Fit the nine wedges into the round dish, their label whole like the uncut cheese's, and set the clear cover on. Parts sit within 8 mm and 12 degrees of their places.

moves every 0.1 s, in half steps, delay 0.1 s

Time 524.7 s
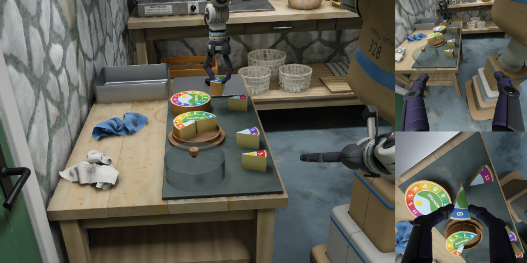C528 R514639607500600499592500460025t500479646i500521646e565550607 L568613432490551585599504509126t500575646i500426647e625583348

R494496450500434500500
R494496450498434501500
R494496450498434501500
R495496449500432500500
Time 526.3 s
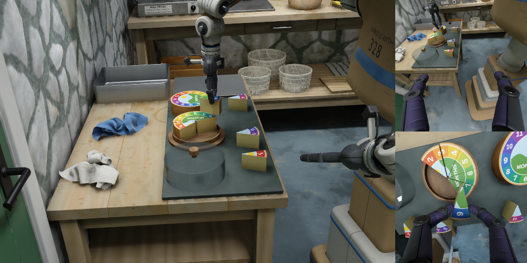C528 R507639567501600500508500600025t500479646i500521646e550545590 L568613431490551585599504509126t500575646i500426647e625582348

R499514474500462500500e485514479
R501510487498480501500
hold
hold
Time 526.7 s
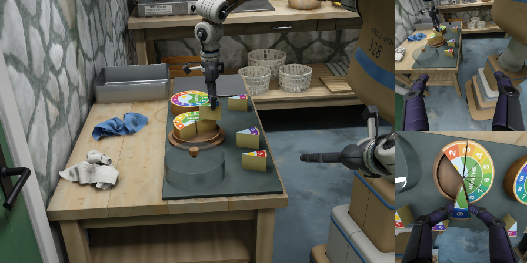C528 R507641563500600500490500599025t500479646i500521646e549547588 L568613431490551585599504509126t500575646i500426647e625582348

hold
hold
hold
R501498504
hold
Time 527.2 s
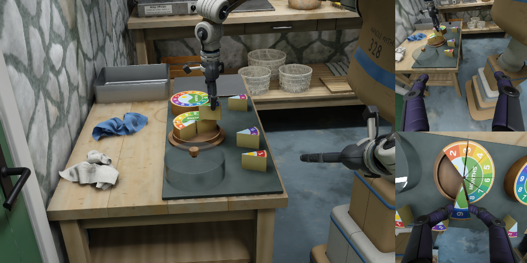C528 R507641563500600500490500599025t500479646i500521646e549547588 L568613431490551585599504509126t500575646i500426647e625582348

hold
hold
R502504499502502499500
R500512497
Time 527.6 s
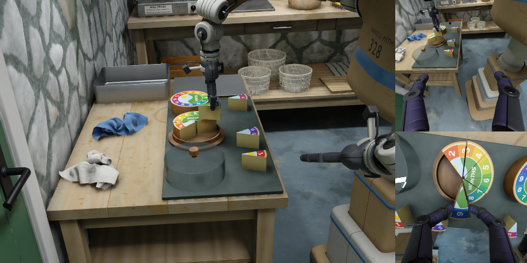C528 R507641563500600500490500600025t500479646i500521646e549547588 L568613431490551585599504509126t500575646i500426647e625582348

R502528496502500499500
R503540500
R497536502
R491528504t500506498i500490497
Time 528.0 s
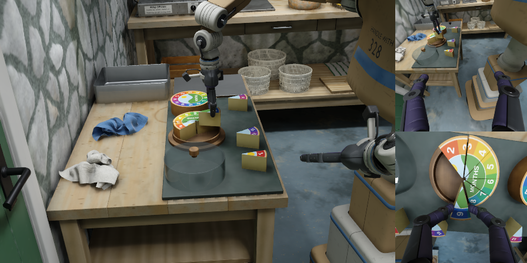C528 R506649563501600501491499600025t500479646i500521646e547551585 L568613431490551585599504509126t500575646i500426647e625582348

R492518503t500502499i500497499
R498514501t500499500i500501500
R503506500t500497500i500503500
R503500500t500496500i500504500
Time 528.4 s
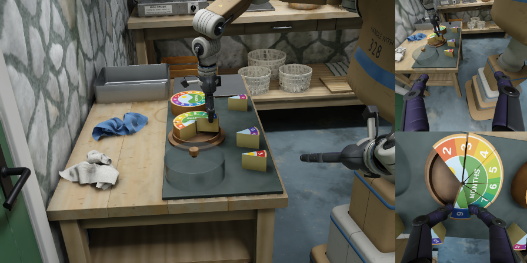C528 R505653563501600501491499600029t500477646i500522646e546554584 L568613431490551585599504509126t500575646i500426647e625582348

Rt500497500
hold
Ri500502500
Ri500502500
hold
R508488497t500493500i500508500
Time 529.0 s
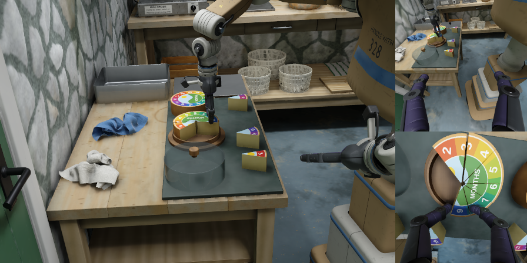C528 R505653563501600501490499600035t500474646i500526646e546554584 L568613431490551585599504509126t500575646i500426647e625582348

R520470490500500503500i500508500
R547464476499500508500i500506500
R583476458499500516500i500502500
R610492443498500521500
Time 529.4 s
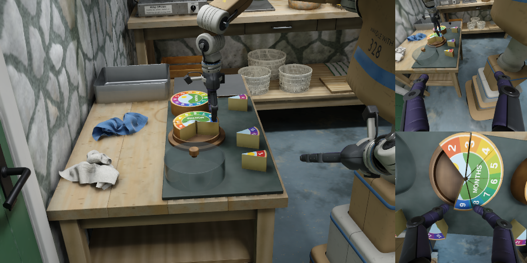C528 R509648561498600501490499600049t500467646i500533646e549551588 L568613431490551585600504509126t500575646i500426647e625582348

R618498438496500522500
R608506442497500520500e502504503
R579514456498500514500e488510487
R549516472497500507500e487514485 Le497502502
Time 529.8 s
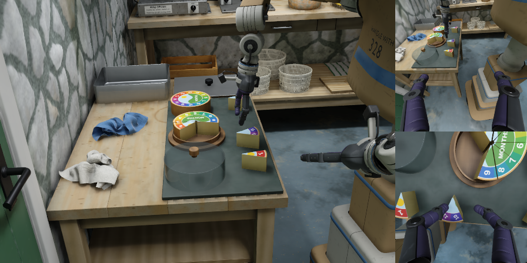C528 R530648550483598499491499600050t500467646i500533646e553551595 L568613431490551585599504509126t500575646i500426647e625583348

R523510488
hold
hold
hold
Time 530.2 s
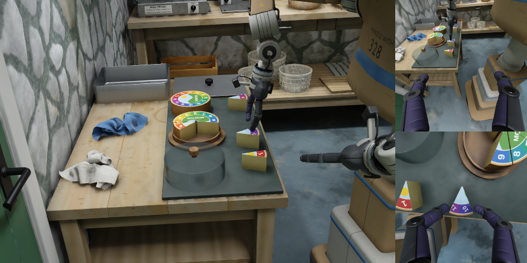C528 R537651546480598498491500600050t500467646i500533646e552553593 L568613431490551585599504509126t500575646i500426647e625583348

R501514502501498502500
R502530503
R502536503
R501532502t500504500i500495500
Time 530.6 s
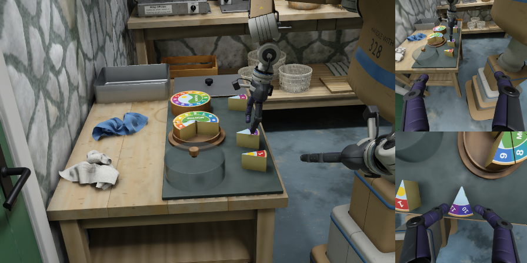C528 R537655546479598498490500600050t500467646i500533646e551557592 L568613431490551585599504509126t500575646i500426647e625583348

R503520500
R503510500t500505500i500495500
Rt500504500i500495500
Rt500500501i500499500
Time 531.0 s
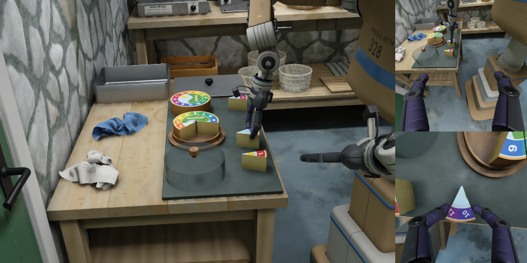C528 R537659547479598498490500600042t500471646i500529646e551559592 L568613431490551585599504509126t500575646i500426647e625583348

Rt500503499i500495499
Rt500507498i500490497
R502494499t500509497i500487496
R503474500t500508498i500488497
R501448502t500509498i500487497
R500420503
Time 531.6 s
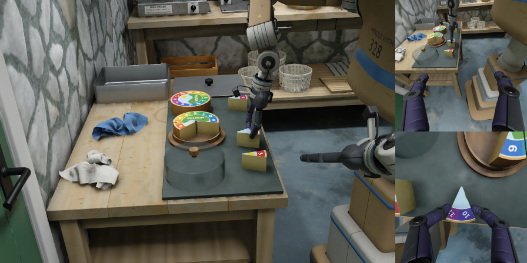C528 R537656547479598498490500600036t500473645i500526646e551556593 L568613431490551585599504509126t500575646i500426647e625583348

R492406503500506500500
R461420508500526500500e504444495
R430450516502548499500e492464481
R409476521502560499500e481480467
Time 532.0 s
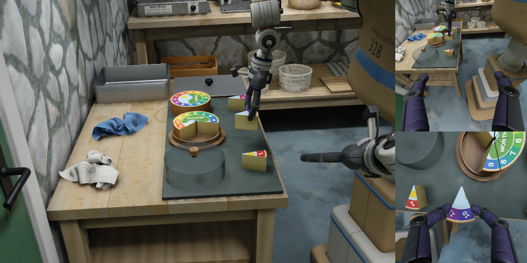C528 R531640548479598500502500600036t500473646i500526646e552546593 L568613431490551585599504509126t500575646i500426647e625583348

R405490522500562500500
R404496524501562502500
R410498523501560502500
R437506515501544502500
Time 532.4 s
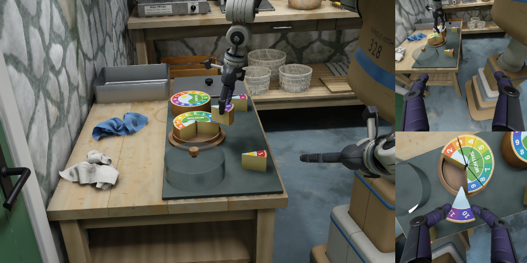C528 R511639552482598509544499590036t500473646i500526646e548546585 L568613431490551585599504509126t500575646i500426647e625583348

R463514510500528503500
R485512506
hold
hold
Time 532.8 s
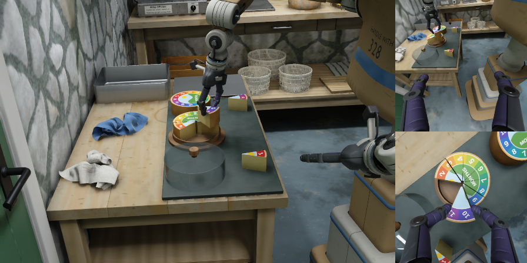C528 R504641554483598512559500581036t500473646i500526646e546548582 L568613431490551585599504509126t500575646i500426647e625583348

hold
R503504500499502498500
R501512502498504497500
R501528502
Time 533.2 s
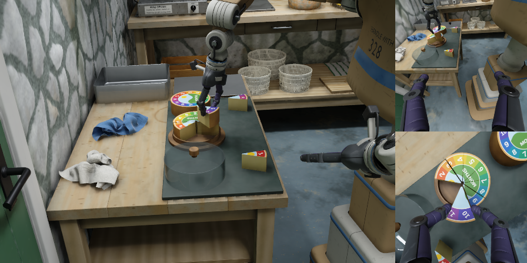C528 R504642554484598512560500580036t500473646i500526646e546549582 L568613431490551585599504509126t500575646i500426647e625583348

R501540502500502500500
R498536504
R496526508t500506498i500491498
R496518508500500500500t500502500i500497500
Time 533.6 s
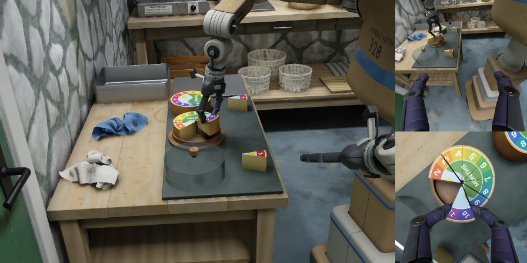C528 R503650555485598512561500579036t500473646i500526646e545554580 L568613431490551585599504509126t500575646i500426647e625583348

R499512506t500499500i500501500
R501504502t500497500i500503500
Rt500496500i500503500
Ri500503500
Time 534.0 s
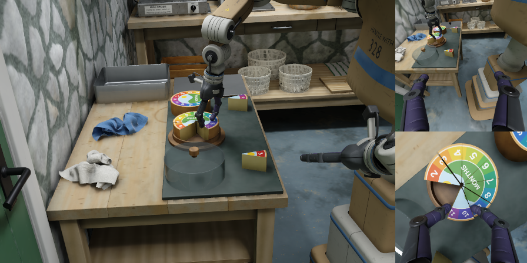C528 R503652555485598512561499579040t500471646i500528646e544555580 L568613431490551585599504509126t500575646i500426647e625583348

hold
hold
hold
R510480493500496500500t500505500i500496500
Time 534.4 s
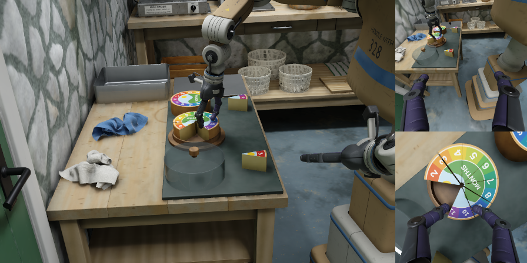C528 R503652555485598512561499579045t500469646i500530646e545555580 L568613431490551585599504509126t500575646i500426647e625583348

R519464479499492498500
R541466451497480495500t500501500i500499500
R561484427494470492500t500503499i500494499
R572496411493466490500t500500501i500501500e489492471
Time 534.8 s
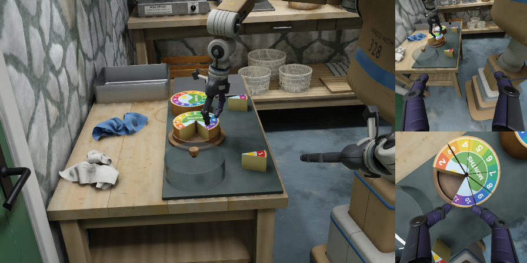C528 R508647549486599509553500585038t500472646i500527646e545552580 L568613431490551585599504509126t500575646i500426647e625583348

R577498405493464487500t500504499i500496499
R577498405495462486500t500499501i500501501
R579498401495462486500t500500501i500500501
R574502408496464488500t500499500
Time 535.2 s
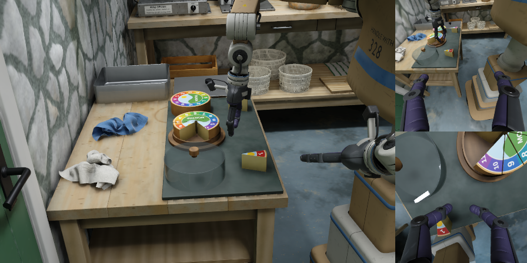C528 R526647527493600502526500596035t500474646i500525646e541551570 L568613431490551585599504509126t500575646i500426647e625583348

R568506417496466488500
R553512437496474491500
R537514459498484494500
R520510480498492497500
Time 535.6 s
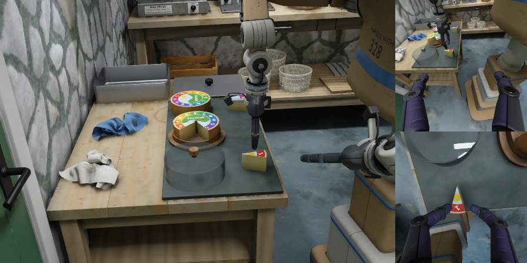C528 R536650514499600500509500600035t500474646i500525647e540553561 L568613431490551585599504509126t500575646i500426647e625583348

hold
hold
R501496502500500500500
R501496502
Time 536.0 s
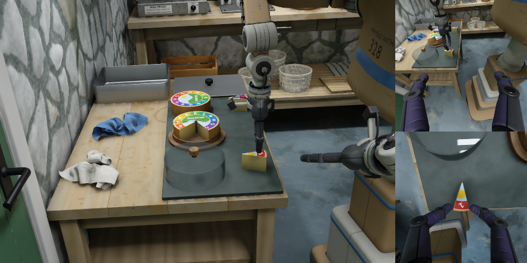C528 R538651512500600500506500600035t500474646i500525647e539554559 L568613431490551585599504509126t500575646i500426647e625583348

R501500502
R501514504
R501530504
R500534503
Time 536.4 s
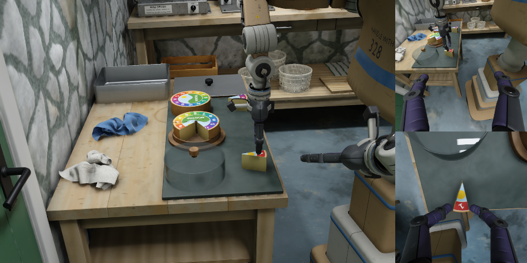C528 R538654512500600500506500600035t500474646i500525647e539556558 L568613431490551585599504509126t500575646i500426647e625583348

R500532503t500504500i500495500
R501520502
R502510503t500504500i500495500
R502502503t500504500i500495500
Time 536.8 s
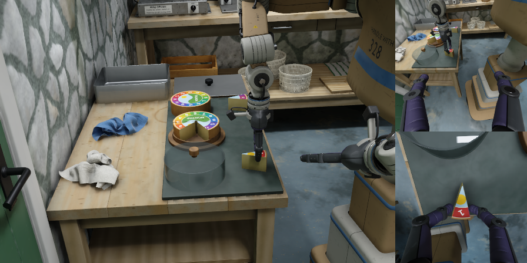C528 R537659512500600500506500600027t500477646i500521647e539560557 L568613431490551585599504509126t500575646i500426647e625583348

Rt500504500
Rt500502500i500496499
Rt500504498i500491496
Rt500507497i500488495
hold
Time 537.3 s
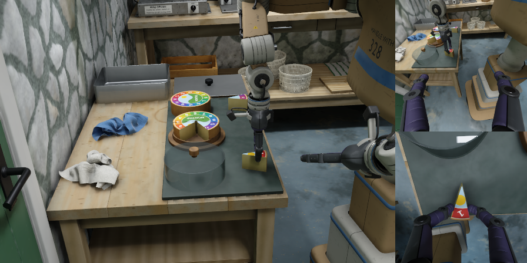C528 R537659512500600500506500600024t500479646i500519647e539560557 L568613431490551585599504509126t500575646i500426647e625583348

Rt500508498i500489497
R502498503t500508498
Ri500488496
hold
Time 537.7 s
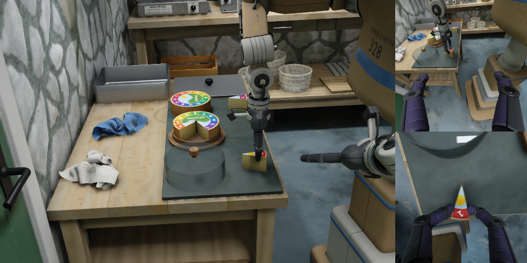C528 R537659512500600500506500600022t500480646i500518646e539560557 L568613431490551585599504509126t500575646i500426647e625583348

Rt500508497
R501498502
R501484502
R501460502e499468498 Le497502502
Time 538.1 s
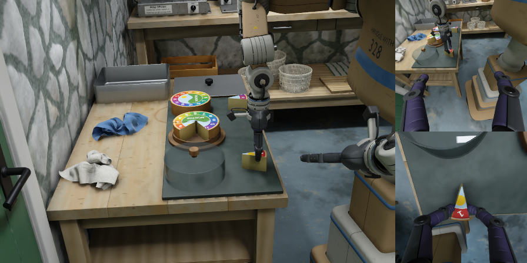C528 R537658512500600500506500600022t500480645i500518646e539559558 L568613431490551585599504509126t500575646i500426647e625583348

R500432503
R498408504500504500500
R488410514500518500500
R468438531502540499500
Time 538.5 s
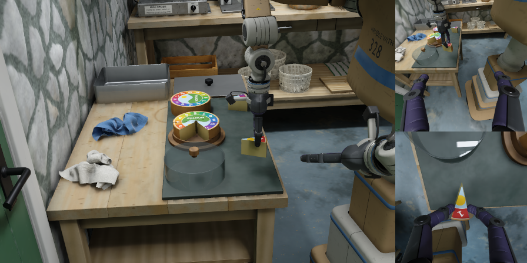C528 R536642513499600500511500599022t500480645i500518646e540548561 L568613431490551585600504509126t500575646i500426647e625583348

R452468542502558499500
R445488544500566500500
R444496545500568500500
R445498547500568500500
